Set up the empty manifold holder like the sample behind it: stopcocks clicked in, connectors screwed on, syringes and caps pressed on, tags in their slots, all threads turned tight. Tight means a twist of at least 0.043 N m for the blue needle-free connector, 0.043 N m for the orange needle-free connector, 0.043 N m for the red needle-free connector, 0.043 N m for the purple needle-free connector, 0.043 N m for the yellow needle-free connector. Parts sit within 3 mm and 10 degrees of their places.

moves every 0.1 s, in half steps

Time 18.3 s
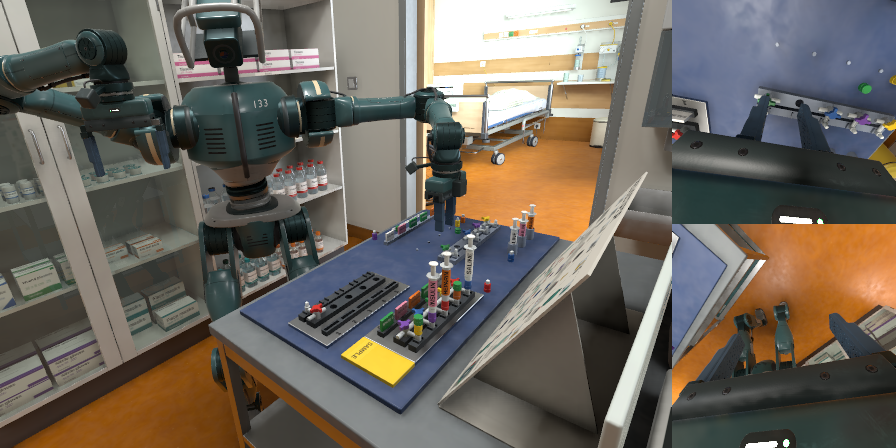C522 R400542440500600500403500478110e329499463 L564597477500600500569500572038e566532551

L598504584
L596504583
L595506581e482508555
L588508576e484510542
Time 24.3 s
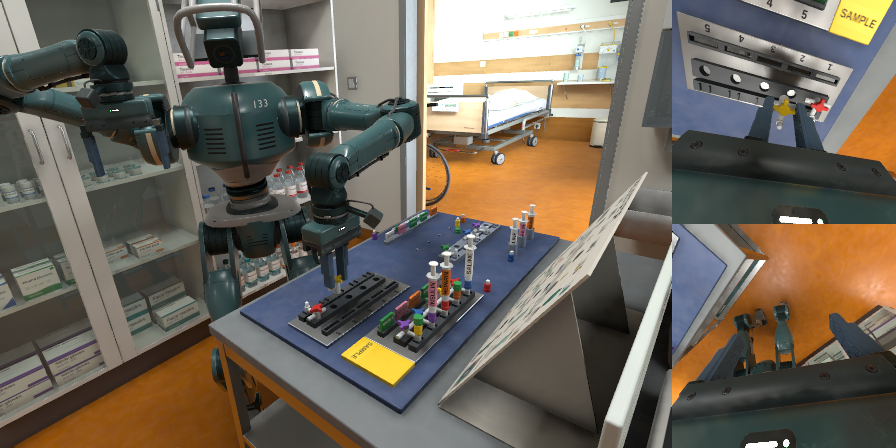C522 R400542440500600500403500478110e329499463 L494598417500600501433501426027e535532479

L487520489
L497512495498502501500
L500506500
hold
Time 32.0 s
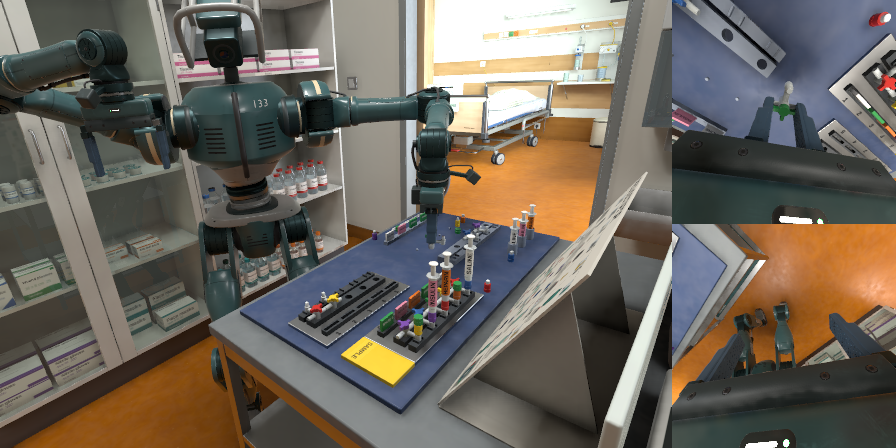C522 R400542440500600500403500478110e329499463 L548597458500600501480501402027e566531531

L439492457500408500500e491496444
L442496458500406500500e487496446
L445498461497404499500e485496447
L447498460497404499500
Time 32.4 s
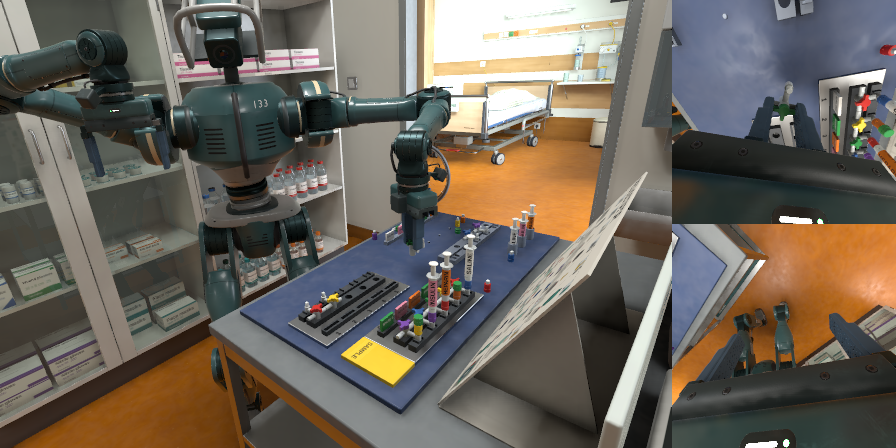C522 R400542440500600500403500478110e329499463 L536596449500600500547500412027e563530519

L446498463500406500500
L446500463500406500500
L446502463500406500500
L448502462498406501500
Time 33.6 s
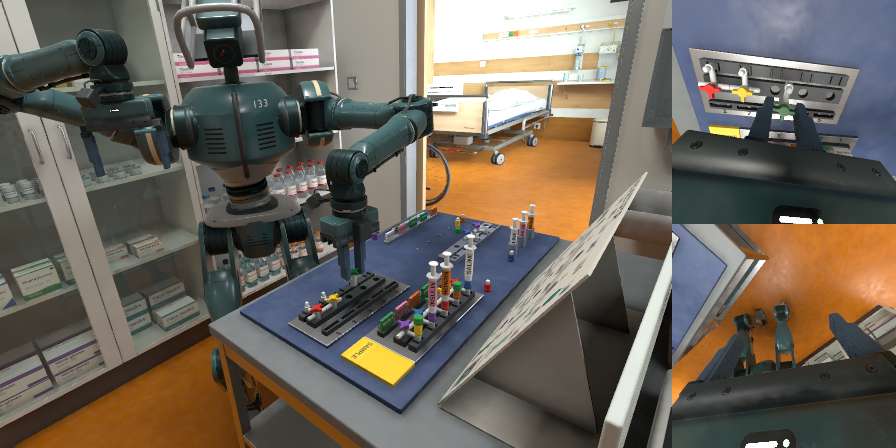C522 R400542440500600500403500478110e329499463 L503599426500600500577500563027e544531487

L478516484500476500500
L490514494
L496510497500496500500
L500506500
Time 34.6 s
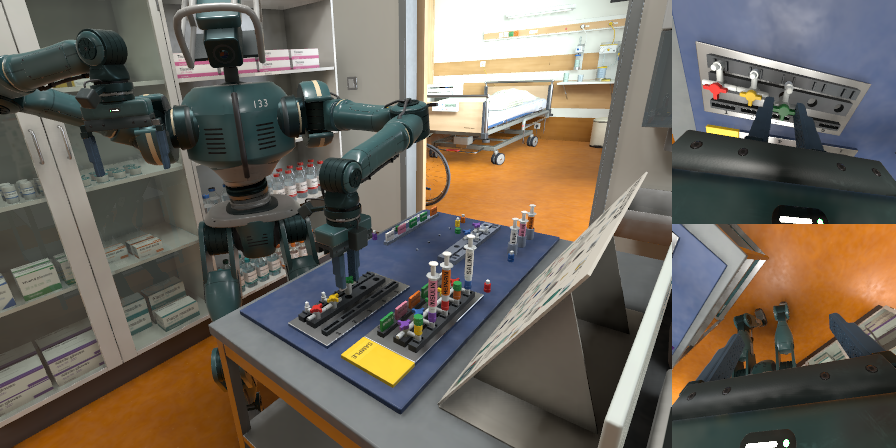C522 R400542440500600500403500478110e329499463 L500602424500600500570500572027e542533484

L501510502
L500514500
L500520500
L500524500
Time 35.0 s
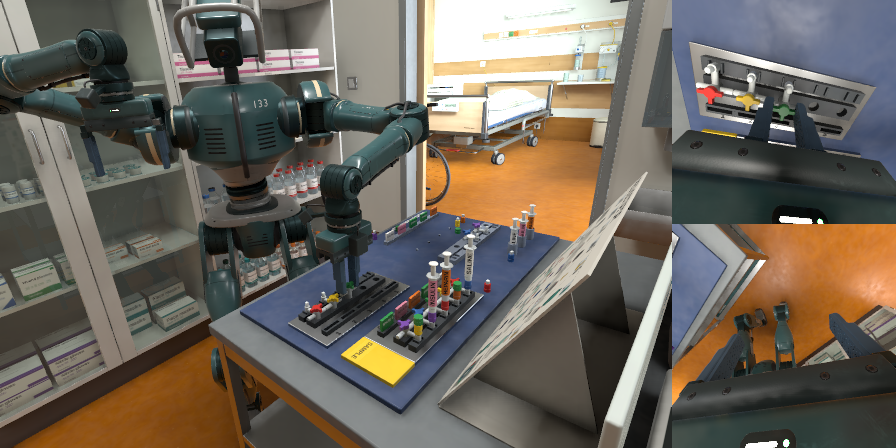C522 R400542440500600500403500478110e329499463 L500606424500600501570500572027e541534484

L500526500
L500524500
L500532500
L500540500
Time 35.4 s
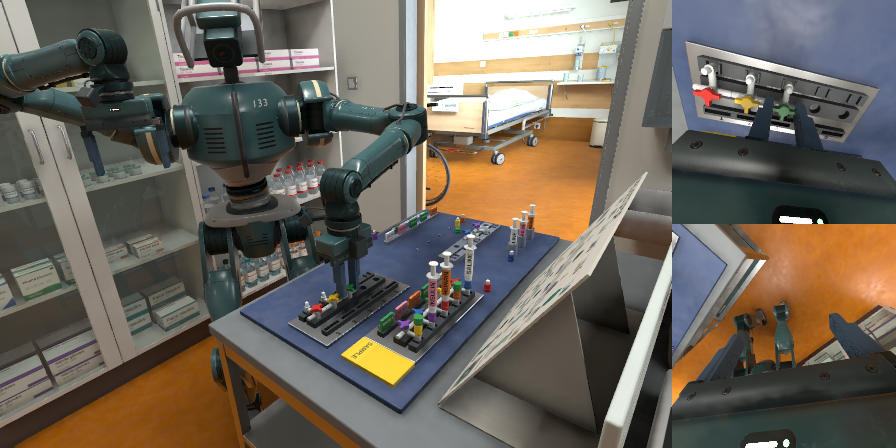C522 R400542440500600500403500478110e329499463 L500607424500600500570500572027e541535484

L501542502
L501540502
L501528502
L501516502
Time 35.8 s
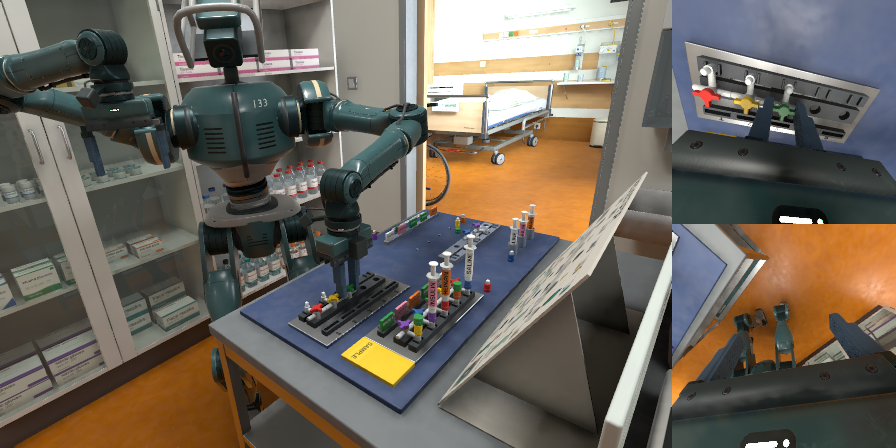C522 R400542440500600500403500478110e329499463 L500607424500600499570500572027e541536484

L500506500
L500498500
L500496500
hold
hold
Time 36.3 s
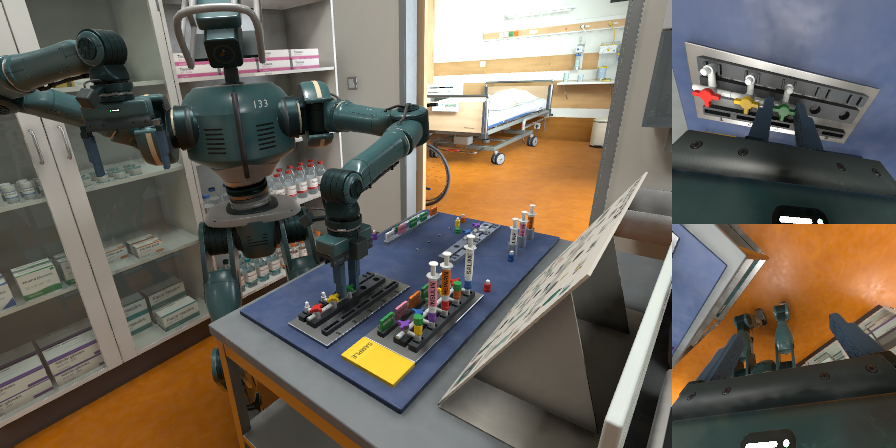C522 R400542440500600500403500478110e329499463 L500607424500600500570500572027e541536484

L500496500500500500510
L500496500500500500508
hold
L500502500502500499500
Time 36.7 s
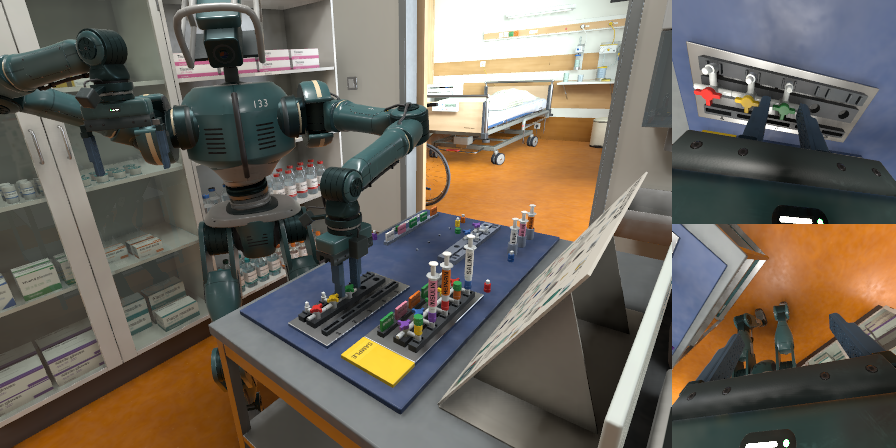C522 R400542440500600500403500478110e329499463 L500606424500600500570501572035e542535484

L500498500
L500492500
L504482503
L509472509
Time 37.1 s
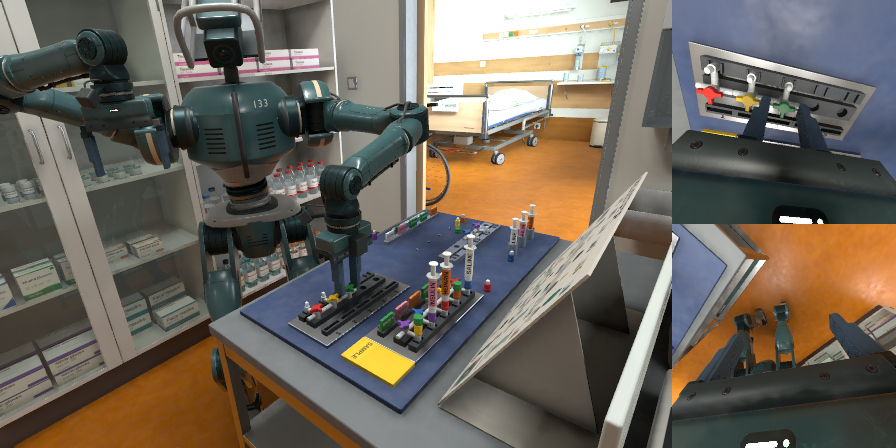C522 R400542440500600500403500478110e329499463 L500604424500600500570500572035e542534484

L526468520
L550474539
Re502500499 L573482557e558482567
L587488570
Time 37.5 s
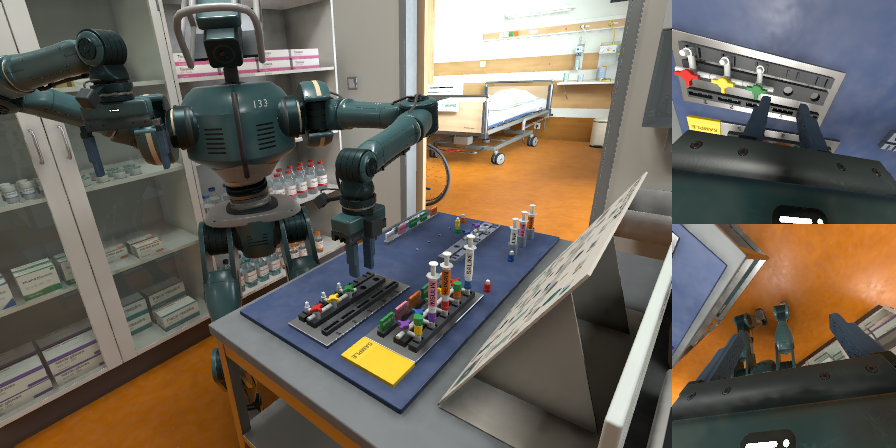C522 R400542440500600500403500478110e329499463 L510599431500600500570500572035e550531493

L594492575500500500503
L596494576
L597496578
L597498578
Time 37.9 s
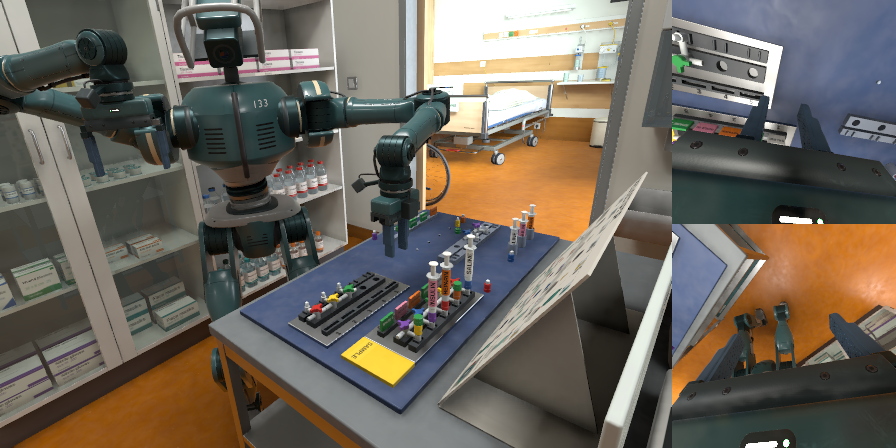C522 R400542440500600500403500478110e329499463 L530597448500600500570500572038e562530515

L597500578502498499500
L596502576
L596502576
L597502578
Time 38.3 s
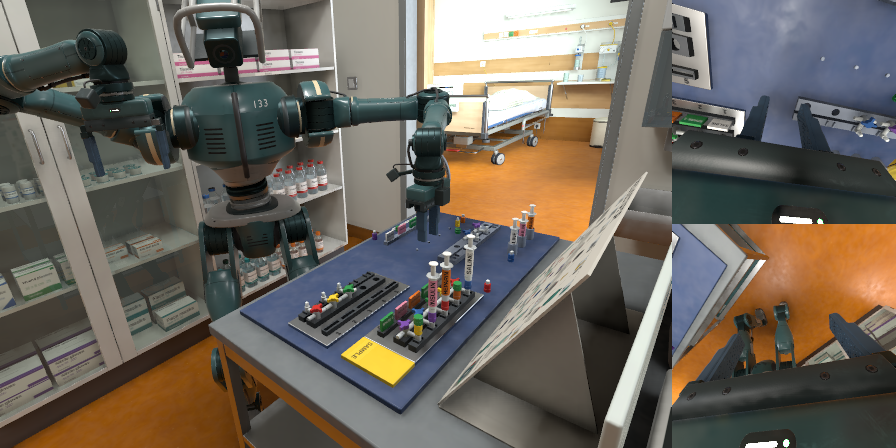C522 R400542440500600500403500478110e329499463 L548597462500600500569500572038e566531537

L595504577
L594506575
L585508566
L573510557
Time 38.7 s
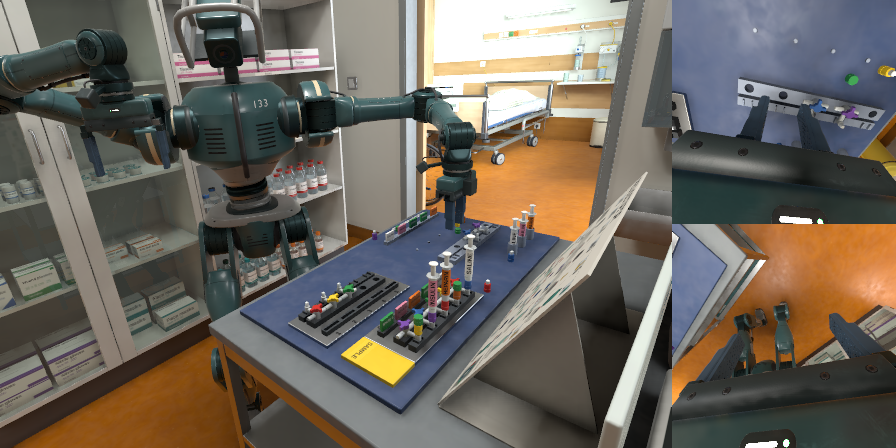C522 R400542440500600500403500478110e329499463 L570598480500600500569500572038e565532554

L556514543
L541518530
L523518517
L508512507
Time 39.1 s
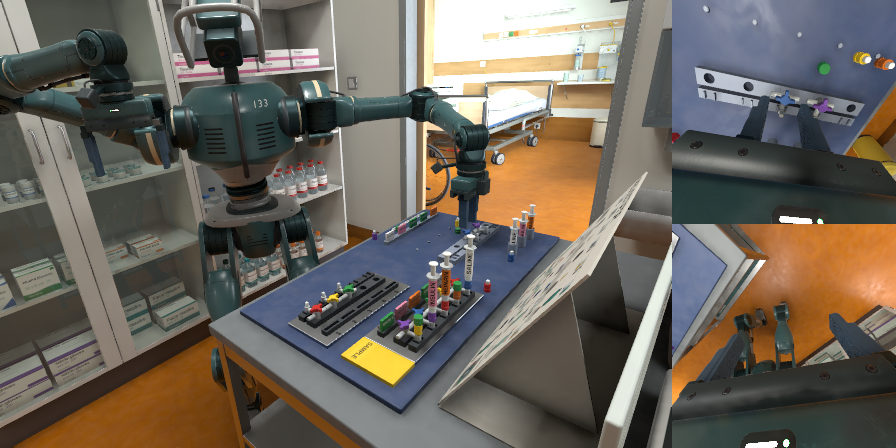C522 R400542440500600500403500478110e329499463 L579602488500600500569499572038e564532559

L501506502
hold
L500502500
hold
hold
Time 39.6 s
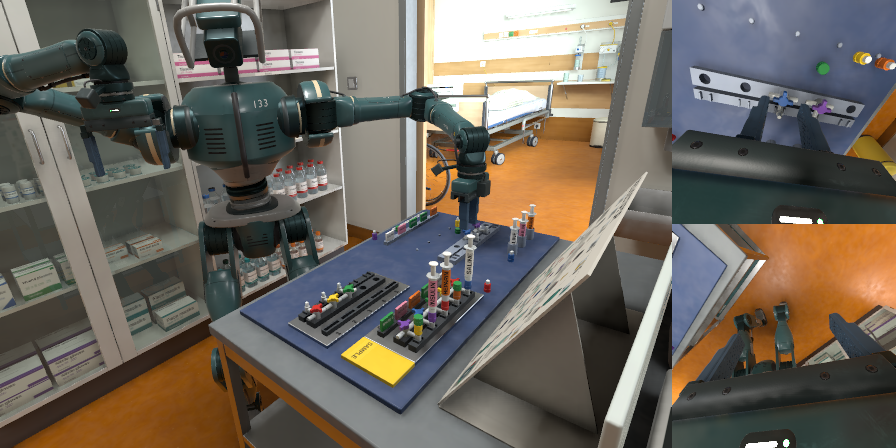C522 R400542440500600500403500478110e329499463 L580602488501600500569499572038e564532559

hold
L499508498
L499516498
L500522500
L501524502
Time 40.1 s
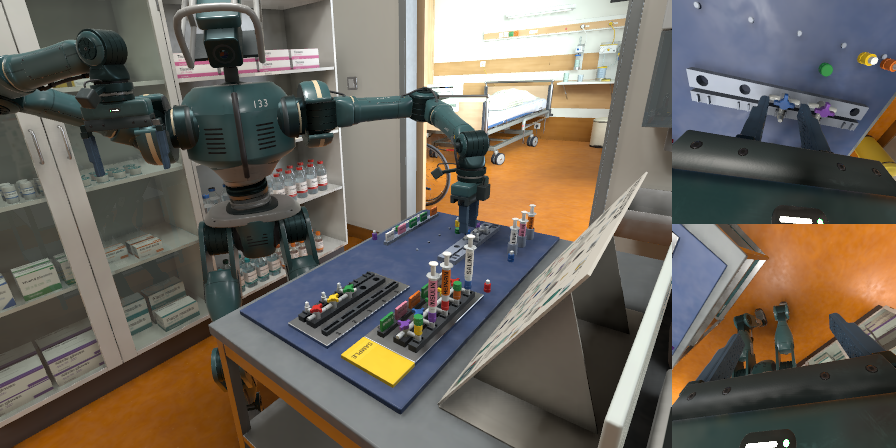C522 R400542440500600500403500478110e329499463 L579605488501600500569499572038e564532558

L500520500
L500512500
L500506500
hold
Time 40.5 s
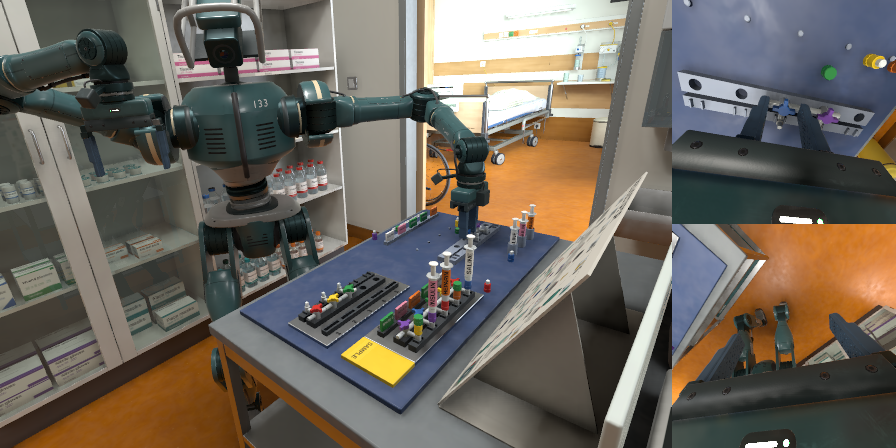C522 R400542440500600500403500478110e329499463 L580608488501600500569499572038e565532558

hold
L500500500500500500462
hold
hold
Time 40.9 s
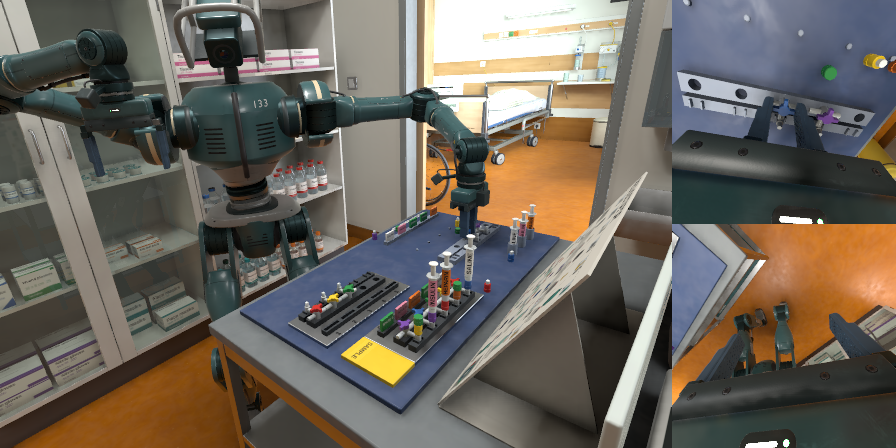C522 R400542440500600500403500478110e329499463 L580608488501600500569499572028e565532558

hold
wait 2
L500494500
L500486500
L497472499500502500500
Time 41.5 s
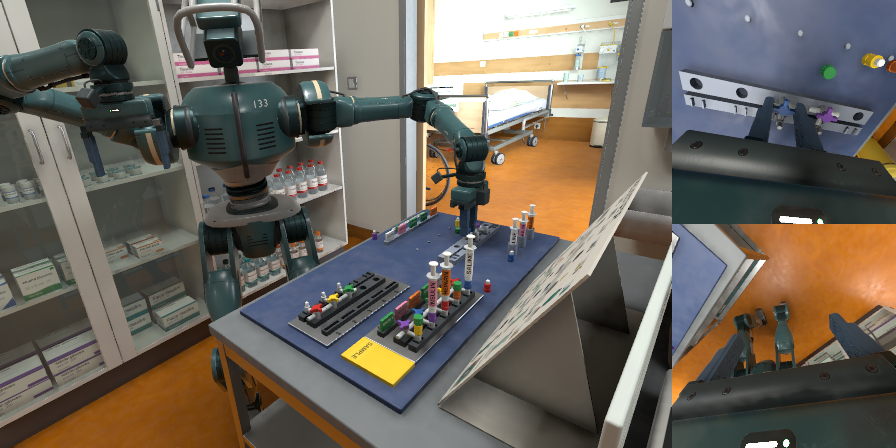C522 R400542440500600500403500478110e329499463 L580607488501600500569499572027e565532558

L493460495501510502500
L476458481501526502500
L454464463500544500500
L435474450500566500500
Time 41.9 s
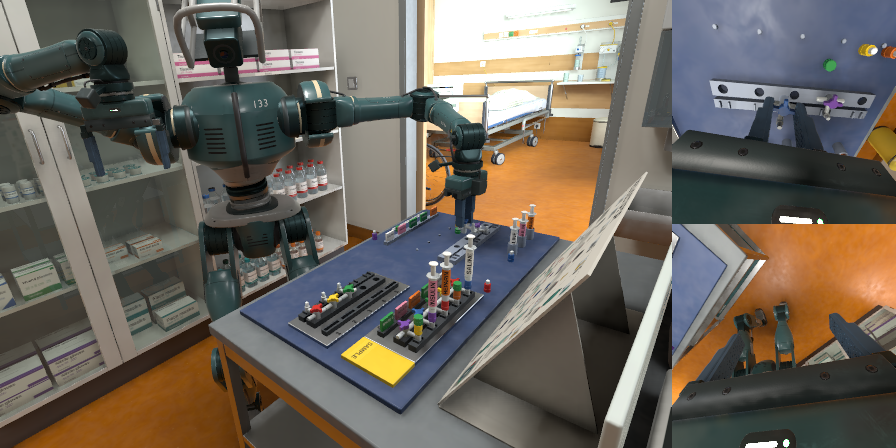C522 R400542440500600500403500478110e329499463 L574599484500600501581499559027e565532557

L426482442500582500500
L424490443500590500500
Re502500499 L427494443500594500500e504492439
L432496448501594502500
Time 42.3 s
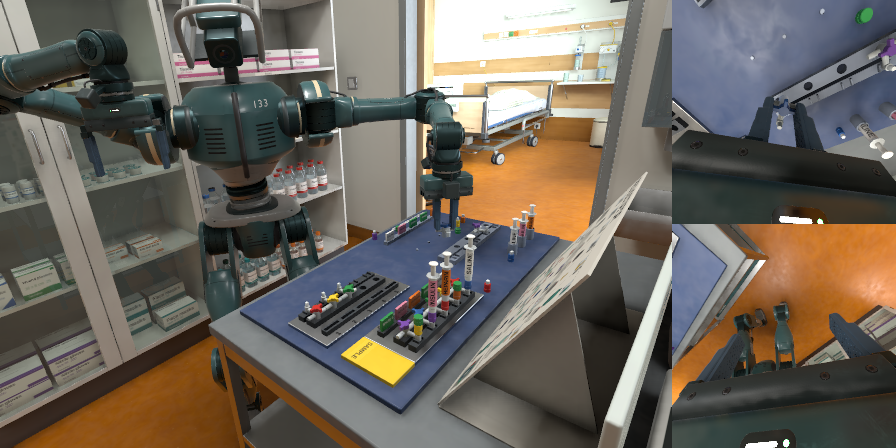C522 R400542440500600500403500478110e329499463 L559597472500600501600500498027e566532545

L434494449500594500500
L435500450501594502500
L438500451501596502500
L438500451499596503500
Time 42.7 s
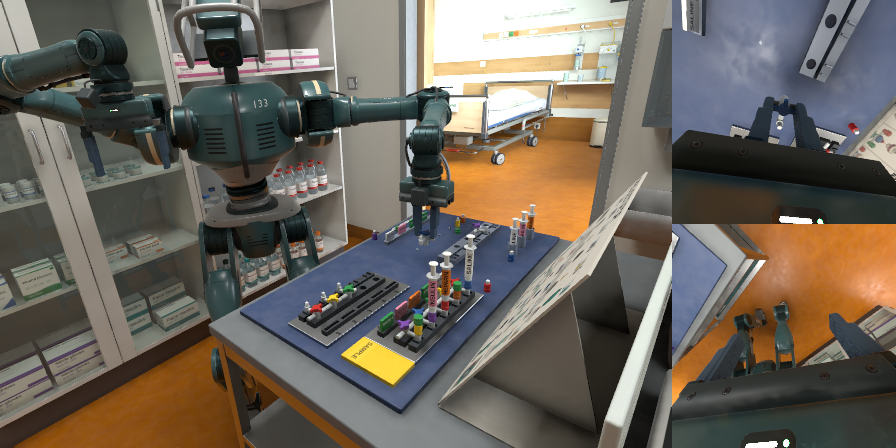C522 R400542440500600500403500478110e329499463 L547596462500600501581500441027e566531531

L436500452498596501500e487492437
L435500450500594500500e483490434
L434502449500596500500e481496429
L434502447500594500500e474498430
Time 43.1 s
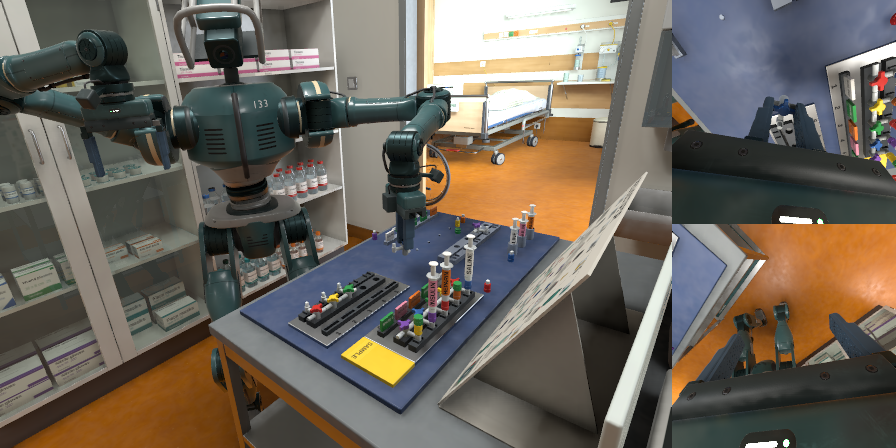C522 R400542440500600500403500478110e329499463 L531596450500600501515501401027e562530517

L431502446498592501500
L432506448498586501500
L434506449501576502500
L440510455500562500500
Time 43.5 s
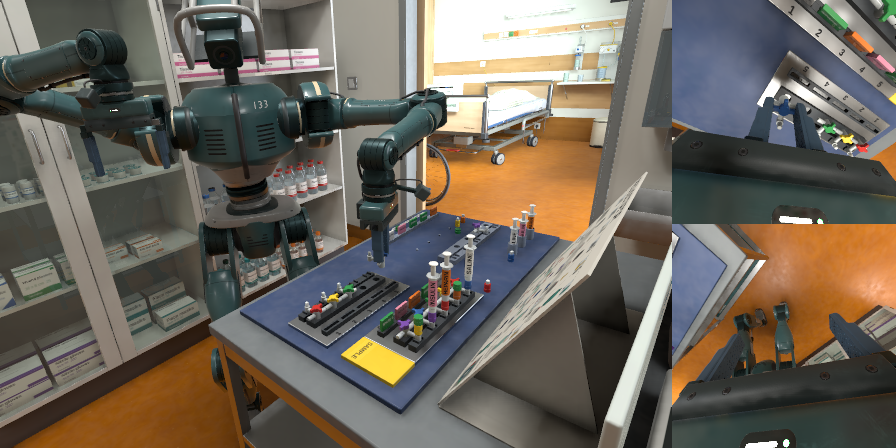C522 R400542440500600500403500478110e330499463 L517597439500600501454501411027e555530501

L447510460500548500500
L462514470498534501500
L474516480498522501500
L488514490500510500500
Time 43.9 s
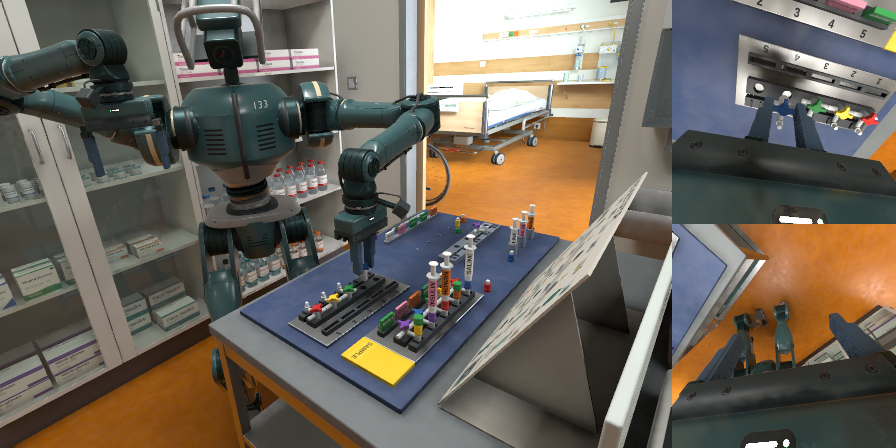C522 R400542440500600500403500478110e330499463 L508600432500600500431500427027e550532493

L498510496500504500500
L500506500
hold
hold
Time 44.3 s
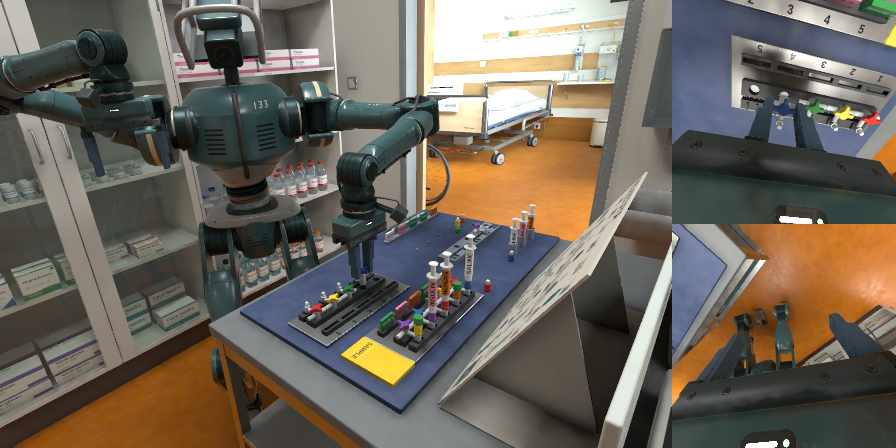C522 R400542440500600500403500478110e330499463 L508601431500600500430500429027e549532492

hold
L500504500
L500508500
L500512500
L500514500
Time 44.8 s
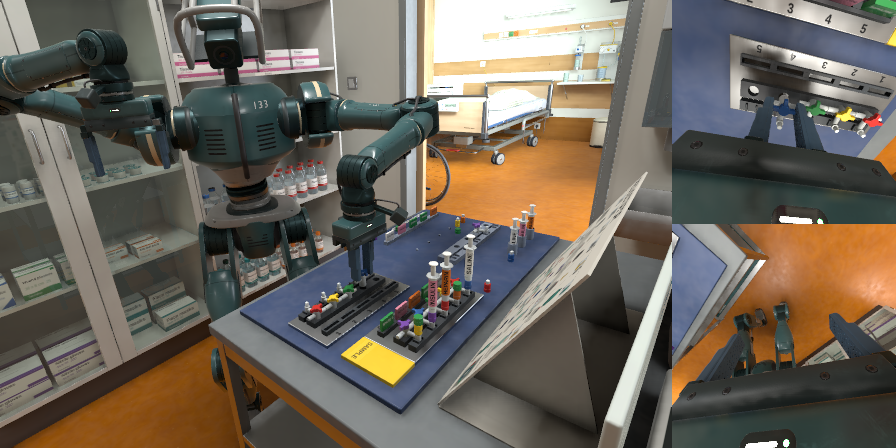C522 R400542440500600500403500478110e329499463 L508603431500600500430500428027e549533492

L500518500
L500522500
L500526500
L500526500
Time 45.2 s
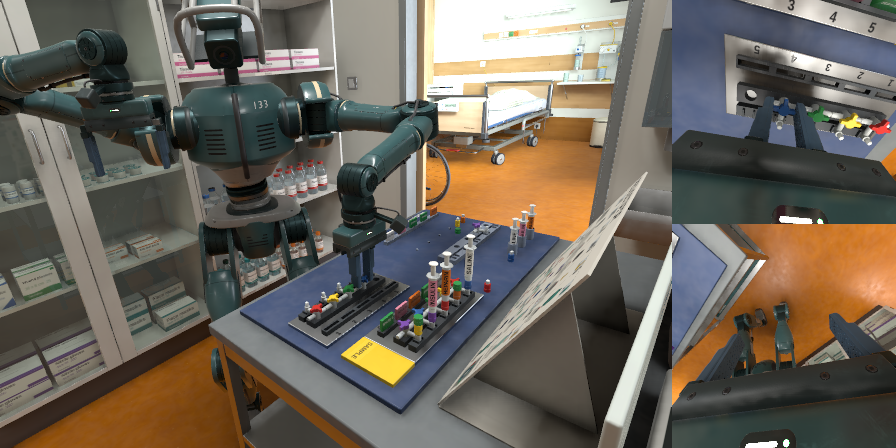C522 R400542440500600500403500478110e330499463 L508607432500600500430500428027e549535492

L500530500
L500538500
L500540500
L500538500
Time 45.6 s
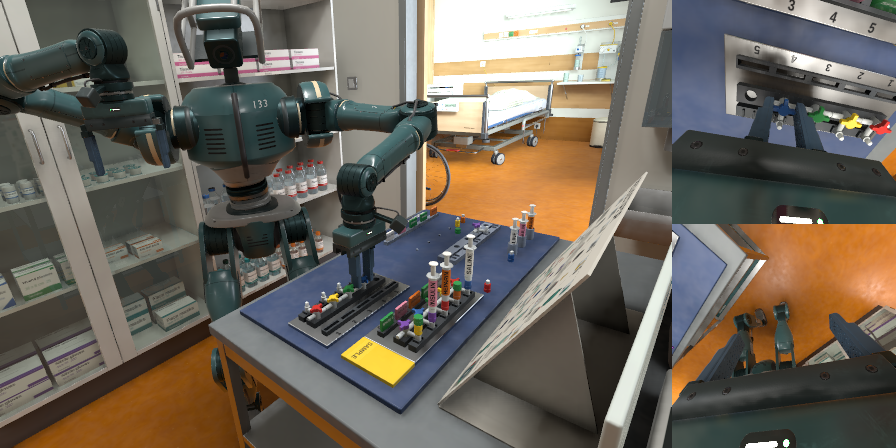C522 R400542441500600499403500478110e330499463 L508607432500600499430500428027e549535492

L500528500
L500518500
L500508500
L500498500
